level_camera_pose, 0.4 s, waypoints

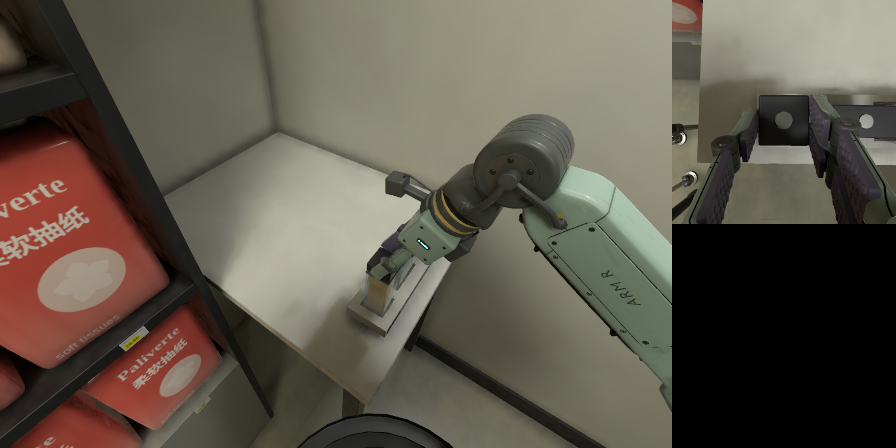R 84 376 304, -36 90 26, 58 0 81, 42. Base. Head 18 45. Camera 531, 0 70 71, 100 0 0
R521594326464590526558500581042 B500500500 E500500

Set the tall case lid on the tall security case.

R521595326464590526558500581037
